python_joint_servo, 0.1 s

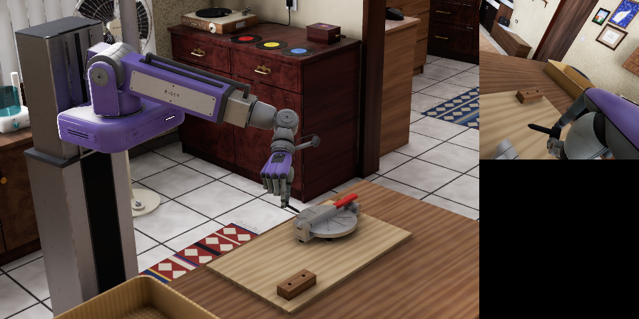R joints -20 75 50 -54 -78 111, 616 38 136, 22 -21 -95, 26 -93 26, 0, tips 15 36 122, 16 64 123, 7 32 70, -8 28 65, -17 31 56. Torso joints 711. Base. Camera 1596 -1401 1054, -56 72 -41, 80 60 -4
arm.servo_j([-0.355, 1.306, 0.050, -0.948, -1.357, 1.934])
arm.gripper.move(0.000)
arm.move_thumb(0.015, 0.036, 0.122)
arm.move_index(0.016, 0.064, 0.123)
arm.move_middle(0.007, 0.032, 0.070)
arm.move_ring(-0.008, 0.028, 0.065)
arm.move_little(-0.017, 0.031, 0.056)
torso.move(0.711)
base.move(0.000, 0.000, 0.000)

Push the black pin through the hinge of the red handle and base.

arm.servo_j([-0.394, 1.288, 0.040, -0.907, -1.382, 2.131])
arm.move_thumb(0.016, 0.046, 0.119)
arm.move_index(0.016, 0.058, 0.122)
arm.move_middle(0.007, 0.032, 0.069)
arm.move_ring(-0.008, 0.028, 0.063)
arm.move_little(-0.016, 0.031, 0.057)
